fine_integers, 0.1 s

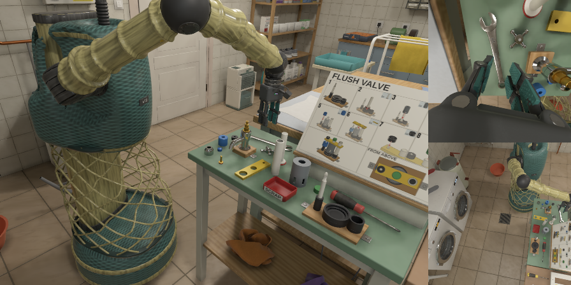R 673 180 113, 0 0 -100, -61 -79 -1, 36. Camera 880 -894 587, -33 81 -48, 92 40 3
67295,18000,11328,-29673,10174,-48,3595

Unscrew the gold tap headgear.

66119,15776,15750,-26992,16109,-12,3595
